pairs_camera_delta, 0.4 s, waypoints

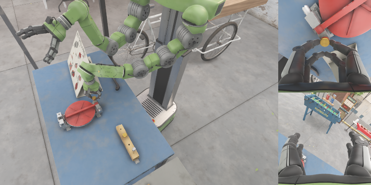R -445 -192 698, -70 70 -13, -70 -71 -6, 126, tips 18 -74 147, 18 74 147, -18 74 147, -18 -74 147. L -293 18 1075, -4 55 83, -100 -9 1, 20, tips 19 18 146, 18 -18 147, -18 -6 143, -18 6 143. Base. Camera 1768, 4 -61 -79

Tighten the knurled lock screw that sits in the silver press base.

R: position x=+0 y=+0 z=+0 thumb thumb_x=+0 thumb_y=+0 thumb_z=+0 index index_x=+0 index_y=+0 index_z=+0 middle middle_x=+0 middle_y=+0 middle_z=+0 ring ring_x=+0 ring_y=+0 ring_z=+0 | L: position x=+0 y=+1 z=+0 rotation rx=+0.0 ry=+0.1 rz=+0.0 grip=+9 thumb thumb_x=+0 thumb_y=+6 thumb_z=-1 index index_x=+0 index_y=-5 index_z=-1 middle middle_x=+0 middle_y=-7 middle_z=+0 ring ring_x=+0 ring_y=+7 ring_z=+0 | base forward=+0 left=+0 turn_left=+0.0
